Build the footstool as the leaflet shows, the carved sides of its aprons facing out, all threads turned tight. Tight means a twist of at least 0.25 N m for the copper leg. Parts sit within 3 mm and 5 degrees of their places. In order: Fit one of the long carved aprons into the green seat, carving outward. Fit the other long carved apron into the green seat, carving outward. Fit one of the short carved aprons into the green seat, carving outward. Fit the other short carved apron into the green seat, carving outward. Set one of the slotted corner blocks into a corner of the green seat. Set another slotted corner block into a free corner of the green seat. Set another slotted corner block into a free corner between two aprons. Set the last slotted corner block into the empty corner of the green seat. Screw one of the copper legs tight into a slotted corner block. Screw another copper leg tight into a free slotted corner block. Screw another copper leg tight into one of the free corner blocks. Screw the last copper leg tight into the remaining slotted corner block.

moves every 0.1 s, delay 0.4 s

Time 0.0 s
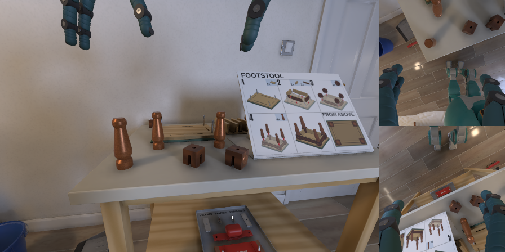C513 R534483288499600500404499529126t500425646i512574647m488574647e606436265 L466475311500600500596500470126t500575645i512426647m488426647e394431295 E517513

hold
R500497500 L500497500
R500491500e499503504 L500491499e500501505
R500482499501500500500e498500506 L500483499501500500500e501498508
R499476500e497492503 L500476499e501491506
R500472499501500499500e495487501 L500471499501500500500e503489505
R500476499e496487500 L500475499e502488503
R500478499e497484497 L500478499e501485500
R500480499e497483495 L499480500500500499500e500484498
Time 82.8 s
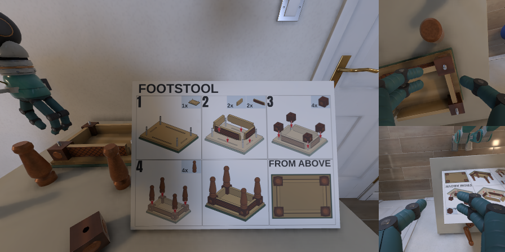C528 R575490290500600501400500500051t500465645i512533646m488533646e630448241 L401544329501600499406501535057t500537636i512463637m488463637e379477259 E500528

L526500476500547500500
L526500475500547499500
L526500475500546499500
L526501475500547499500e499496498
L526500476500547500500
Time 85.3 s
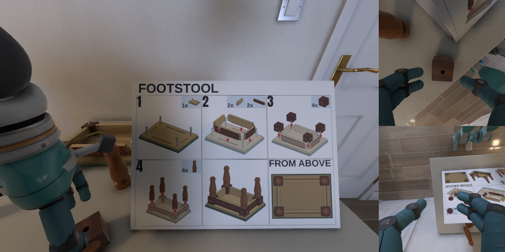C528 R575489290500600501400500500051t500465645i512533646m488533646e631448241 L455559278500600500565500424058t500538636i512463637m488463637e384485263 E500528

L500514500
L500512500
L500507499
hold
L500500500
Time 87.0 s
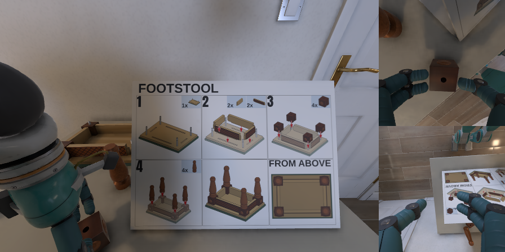C528 R575490290500600501400500500051t500465645i512533646m488533646e631448241 L454567277500600500565499424042t500532629i512473630m488473631e384489261 E500528

Li500503499m500503499
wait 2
L498494502500501500500
L494487506500503500500
L483482518501507500500
L471481529500512500500t500494498i500505499m500504499
L464481538500515500500
L465482545500516500500t500493497i500506498m500505498
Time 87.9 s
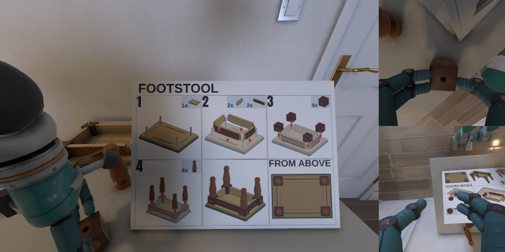C528 R575490290500600500400500500051t500465645i512533646m488533646e630448241 L454566277500600499564499423037t500530630i512476631m488476631e384489261 E500528

L474482550500517500500
L486481554500518501500t500491497i500507497m500507498
L501481556500518501500e522494525
L512482555500518500500e530496530
L520484551501517500500t500490496i500508497m500508497
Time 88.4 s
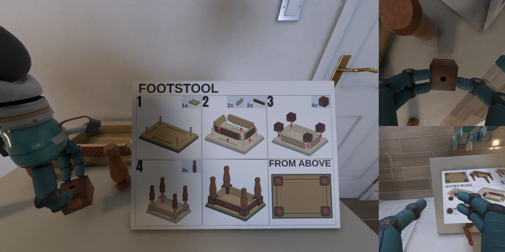C528 R575489290500600501400500500051t500465645i512533646m488533646e631448241 L440556294501600500547499411037t500530630i512476631m488476631e378477257 E500528

L522486545501515501500
L518490532501511501500t500489495i500509496m500509496
L512494520501507500500
L505497509t500487495i500510496
L501499503
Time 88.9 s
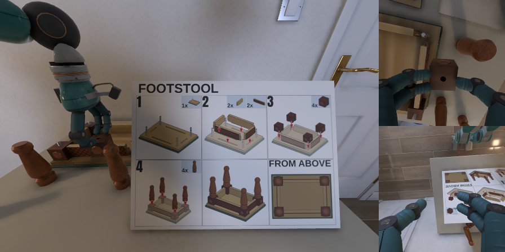C528 R575490290500600501400500500051t500465645i512533646m488533646e630448241 L441547322501600499516499401036t500529630i512476631m488476631e390475270 E500528

Lt500486494i500511495m500510496
hold
L501501499t500485493i500512495m500511495
L506502500
L512503500
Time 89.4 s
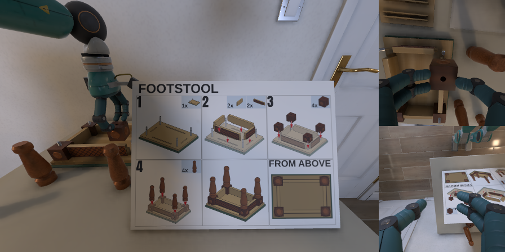C528 R575490290500600501400500500051t500465645i512533646m488533646e630448241 L446544333500600500504500400036t500529631i512476631m488476631e399475276 E500528

L516503500t500484492i500513494m500513495
L518504500
L513506501499500501500t500483491i500514493m500513494
L506507501
L501507500
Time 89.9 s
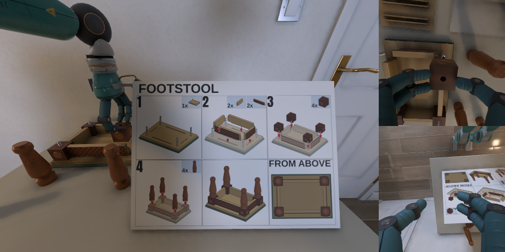C528 R575490290500600501400500500051t500465645i512533646m488533646e631448241 L450545333500600500504500400036t500529631i512476631m488476631e401475277 E500528

L500506500t500481491i500515493m500515494
L500503500
Lt500480489i500516492m500515493
hold
hold
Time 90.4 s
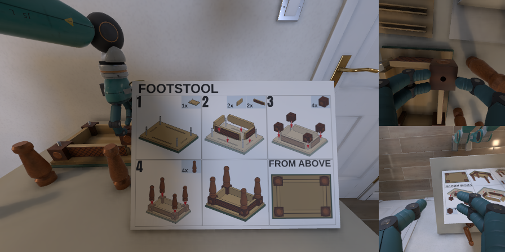C528 R575490290500600501400500500051t500465645i512533646m488533646e630448241 L454548333499600499504499400036t500529631i512476631m488476631e405477279 E500528

L500504499t500479488i500517491m500517492
L500508499
L500510499
L500510499t500478487i500518491m500518492
hold
L500503500
L500500500
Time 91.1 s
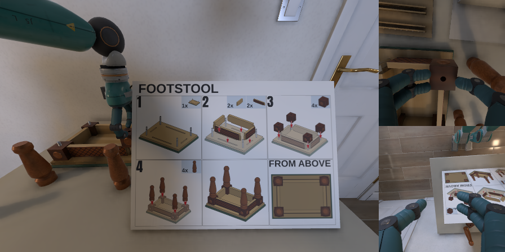C528 R575490290500600501400500500051t500465645i512533646m488533646e630448241 L454550333499600499504499400036t500529631i512476631m488476631e405479279 E500528

hold
L500500500
L500504500
L500508500
L500512500
L500514500
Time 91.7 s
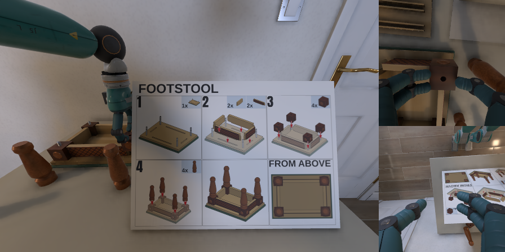C528 R575490290500600500400500500051t500465645i512533646m488533646e630448241 L454553333499600499504499400036t500529631i512476631m488476631e405480279 E500528

L500513499
L500511499
L500509499
L500508499
hold
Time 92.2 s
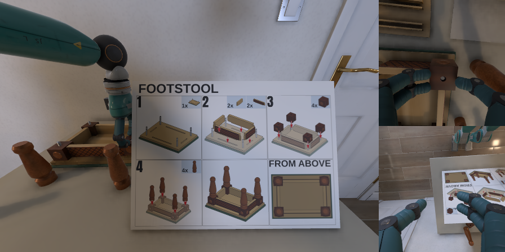C528 R575490290500600501400500500051t500465645i512533646m488533646e630448241 L454558333499600499504499400036t500529631i512476631m488476631e406483279 E500528

hold
hold
hold
L500502499t500488494i500510496m500509496
L500500499t500499500i500501500m500501500
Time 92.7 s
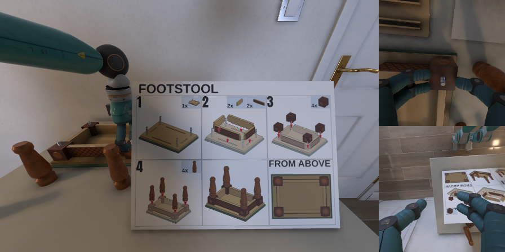C528 R575490290500600501400500500051t500465645i512533646m488533646e630448241 L454561333500600499504499400036t500529631i512475631m488475631e407484279 E500528

Lt500502500i500499500m500499500
Lt500503500i500497500m500497500
Lt500505500i500495500m500495500
Lt500506500i500493500m500493500
Ri500501500m500501500 Lt500503499
Rt500494502i500506502m500506502 Lt500500499
Rt500482503i500519503m500519503 Lm500499499
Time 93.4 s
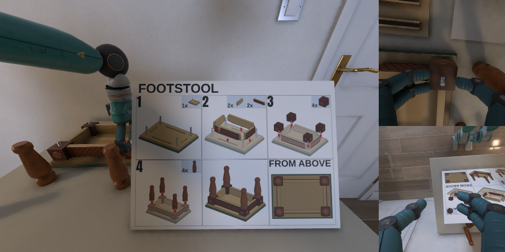C528 R575490290500600500400500500051t500465645i512533646m488533646e630448241 L454561332500600499504499400039t500530631i512474631m488474631e407484279 E500528

Rt500471502i500529502m500529502
Rt500468498i500529499m500529499
Rt500479497i500522497m500522497
Rt500487497i500513497m500513497 Lt500499500
hold
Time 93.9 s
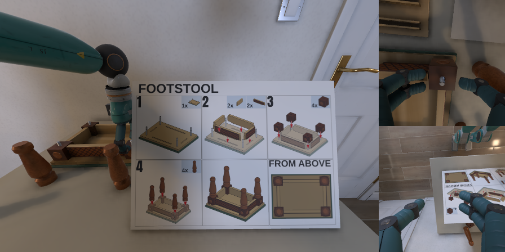C528 R575490290500600501400500500066t500458648i512541649m488541649e630448241 L454561332499600499504499400049t500534630i512468631m488468631e407484279 E500528

Rt500498499
R501501500t500505500i500496500m500496500 L500499500
R505505500500501500500t500513500i500488500m500488500 L500491500
R512511500500502500500t500512500i500488500m500488500 L500480500
R523521501500503500500t500510500i500489500m500489500 L497465496
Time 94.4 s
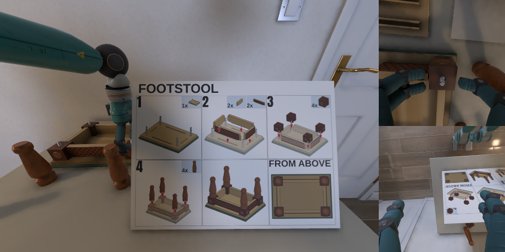C528 R575490290500600501400500500126t500425645i512573647m488573647e630448241 L454561332499600499504499400048t500533630i512468631m488468630e407484279 E500528

R534530502500504500500t500507500i500489500m500489500 L494452491
R540536502500506500500t500505500i500489500m500489500 L489444484
R543539501500506500500t500505500i500489500m500489500 L485443478
R544540501500506500500t500506500i500489498m500489498 L480446472500500500500
R543539502500506500500t500508500i500489493m500489493 L477450468
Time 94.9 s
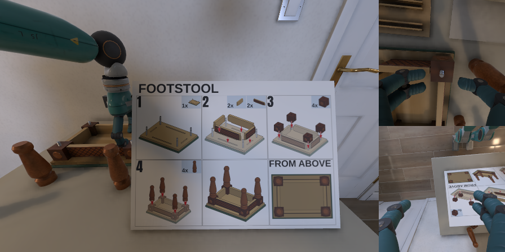C528 R581495290500600500400500502105t500438646i512560647m488560647e633449237 L454553332500600499504499400048t500533630i512468631m488468630e405480278 E500528

R544539503500506500500t500509499i500493494m500493494 L473452464
R543539503500506499500t500509497i500495493m500495493 L472455461
R541537502500506499500t500509494 L472457460
R537533501501505500500t500508493i500500499m500500499 L472458461e474474461
R528524501501504500500t500505502i500495498m500495498 L473458462
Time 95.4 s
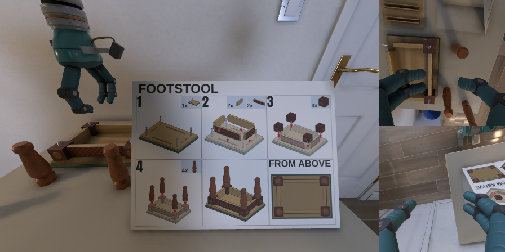C528 R603515291499600500401499513077t500448646i512542644m488542644e637450224 L445524319500600500504500400048t500533630i512468631m488468630e390464269 E500528

R517515501t500498501i500500499m500500499 L475461464
R507508500500501499500t500502497i500500499m500500499 L481471473
Rt500507496i500497499m500497499 L488482484
Rt500501496i500501500m500501500 L495492493
Rt500499497 L499497499500500500500
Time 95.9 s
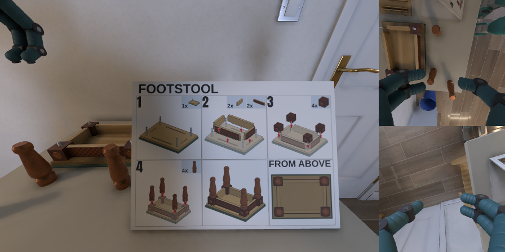C528 R624534292499600500403499523058t500461640i512537638m488537638e638453221 L430500298499600501504501400048t500533630i512468631m488468630e375451249 E500528

L500500500
hold
Rt500499500
hold
L500500501 B501500502
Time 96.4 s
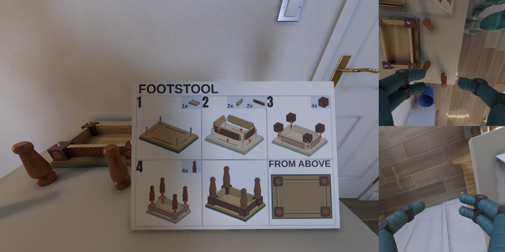C528 R625536292500600500403500523055t500463637i512536637m488536637e638454222 L425491290500600500504500400048t500533630i512468631m488468630e371447240 E500528

B501498510
B502495521
B503493532
B505491542
B506489552
R500500501 B507487560
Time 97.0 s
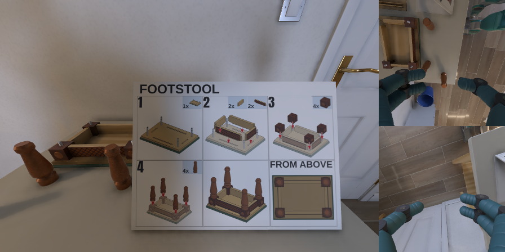C528 R625536292500600500403500523057t500462636i512536637m488536637e638454222 L425492290500600500504500400048t500533630i512468631m488468630e371447240 E500528

B508485567
B508484572
B508483576
B509483579
B510483580
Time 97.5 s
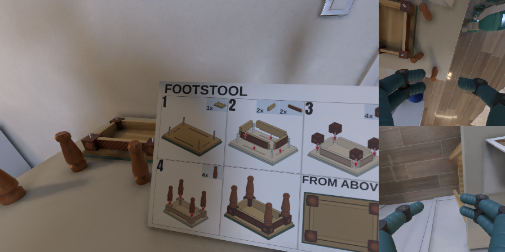C528 R625536292500600500403500523057t500462636i512536637m488537637e638454222 L425491290500600500504500400048t500533630i512468631m488468630e371447240 E500528

B509483580
B509483577
B508484573
B508485568
B507487561
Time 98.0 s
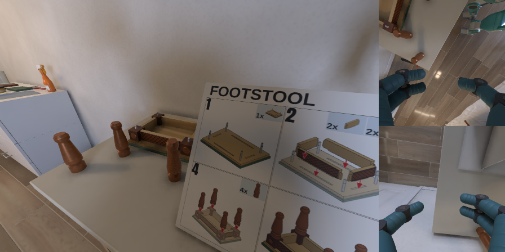C528 R625536292500600500403500523057t500462636i512537637m488537637e638454222 L425491290500600500504500400048t500533630i512468631m488468630e371447240 E500528

B506488553
B505490544
B504492534
B502495524
B501498512
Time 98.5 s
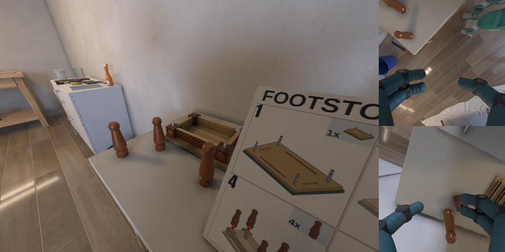C528 R625536292500600500403500523057t500462636i512537637m488537637e638454222 L425491290500600500504500400048t500533630i512468631m488468630e371447240 E500528

hold
hold
hold
hold
R500506501
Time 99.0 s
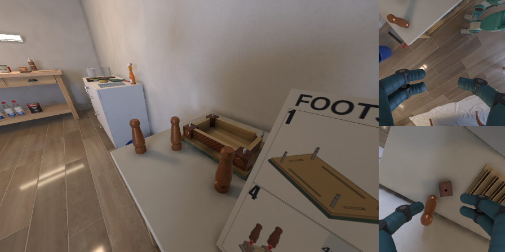C528 R625536292500600500403500523057t500462636i512537637m488537637e638454222 L425491290500600500504500400048t500533630i512468631m488468630e371447240 E500528

R499513503
R497525506500499500500
R497535509500498500500
R497541509500498500500
R497539509500498500500
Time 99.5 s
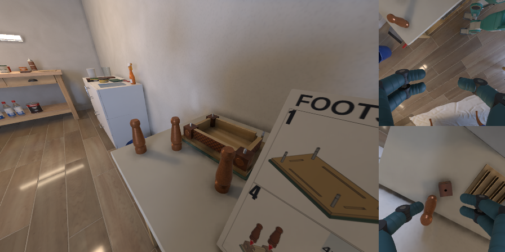C528 R625536292500600500403500523057t500462636i512537637m488537637e638454222 L425491290500600500504500400048t500533630i512468631m488468630e371447240 E500528

R497529507
R498517504
R500508502
hold
R500500500
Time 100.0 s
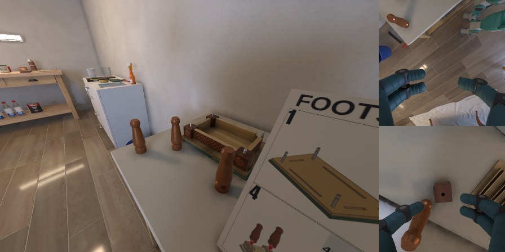C528 R624554296500600499402500521057t500462636i512537637m488537637e638464230 L425491290500600500504500400048t500533630i512468631m488468630e371447240 E500528

R500500500500499500500
hold
hold
R499505500500498500500
R499510500501497500500
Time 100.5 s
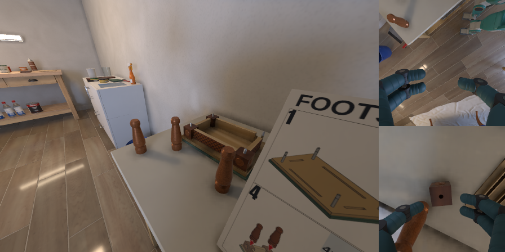C528 R623559298500600500402500520057t500462636i512537637m488537637e637467232 L425491290500600500504500400048t500533630i512468631m488468630e371447240 E500528

R500515500501497500500
R500516500500498500500
R500515500
R500512501
R500506500
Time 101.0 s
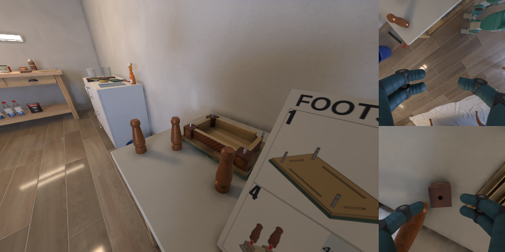C528 R623561298500600500402500517057t500462636i512537637m488537637e637468232 L425491290500600500504500400048t500533630i512468631m488468630e371447240 E500528

hold
R500500500
hold
Rt500502497i500496494m500496494
Rt500505493
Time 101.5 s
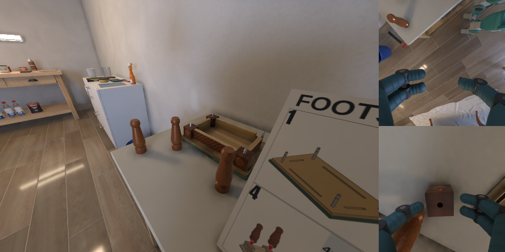C528 R623568298500600500401500516057t500462636i512537637m488537637e637472233 L425491290500600500504500400048t500533630i512468631m488468630e371447240 E500528

Ri500496495m500496495
Ri500496498m500496498
Rt500501499i500495499m500495499
Rt500502500i500495500m500495500
Rt500503501i500495500m500495500
Rt500503500i500495500m500495500
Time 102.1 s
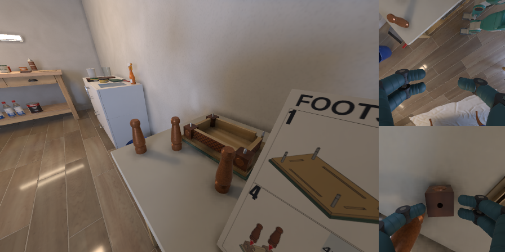C528 R623568298500600500401500516048t500467630i512532631m488532631e637472234 L425491290500600500504500400048t500533630i512468631m488468630e371447240 E500528

Rt500507500i500495500m500495500
Ri500495500m500495500
Rt500504499i500497499m500497499
Rt500511495i500490496m500490496
Rt500518490i500485492m500485492
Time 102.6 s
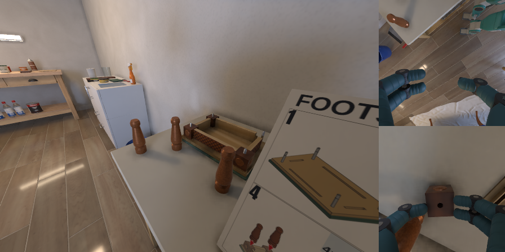C528 R623568298500600500401500516038t500470630i512524631m488525631e637472233 L425491290500600500504500400048t500533630i512468631m488468630e371447240 E500528

Rt500521489i500483491m500483491
Rt500522489i500481491m500481491
hold
Rt500522488
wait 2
R499494501500499500500
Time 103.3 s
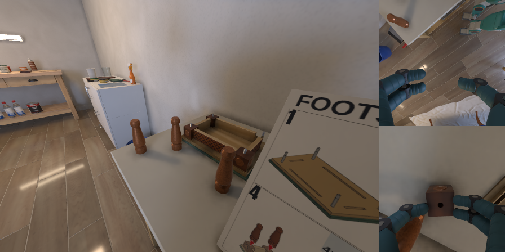C528 R623568298500600500401500516036t500471631i512524631m488524631e637472234 L425492290500600500504500400048t500533630i512468631m488468630e371447240 E500528

R496486503500498500500
R486476512501494500500
R476469521500489500500
R469466528500485500500e492495520
R465466531500483501500e489497525
R462470533499483500500e485502531
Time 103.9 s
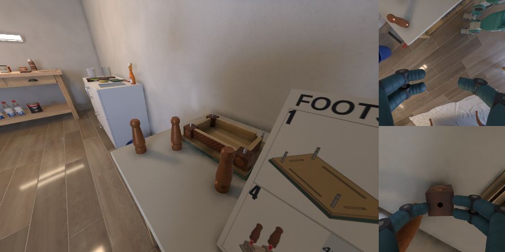C528 R622564299500600500401500513036t500470631i512524631m488524631e637471233 L425491290499600500504500400048t500533630i512468631m488468630e371447240 E500528

R460474535500483500500e481505535
R458482537500482500500e477507538
R457487539500482500500e472508540
R456495539500482500500e466510542
R456497540500483500500
